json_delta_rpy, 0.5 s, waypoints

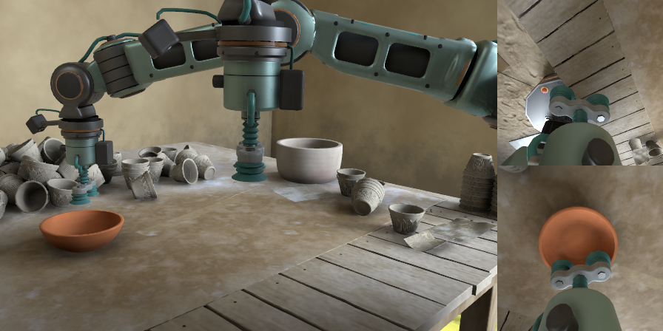R 736 -351 84, 0 0 -100, 0 -100 0, 40. L 459 -13 216, 0 0 -100, 0 -100 0, 40. Camera 460 443 323, 0 -98 -22, -100 0 2

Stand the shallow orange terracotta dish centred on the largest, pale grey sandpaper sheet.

{"right": {"position": {"x": 4.6, "y": 1.1, "z": -72.8}, "rotation": {"roll": 0.0, "pitch": -0.5, "yaw": 0.0}, "grip": 0.00}, "left": {"position": {"x": -0.6, "y": 0.1, "z": 0.3}}}
